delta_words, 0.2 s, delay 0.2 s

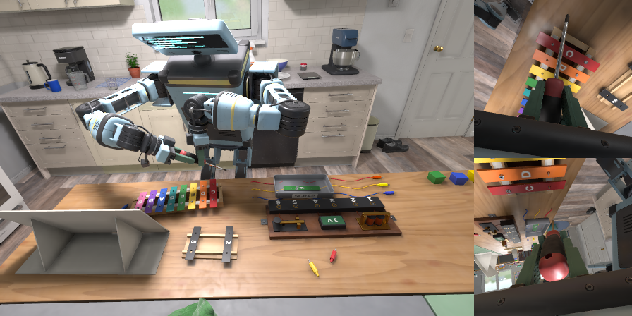R -194 445 725, 77 57 29, -35 0 94, 32. L -161 466 737, -9 100 -4, 35 -1 -94, 26. Base. Camera 637, -3 53 85, 100 5 0

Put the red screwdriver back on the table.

R away 1 open 24 L right 0 tipaway 0 close 26 B500500500
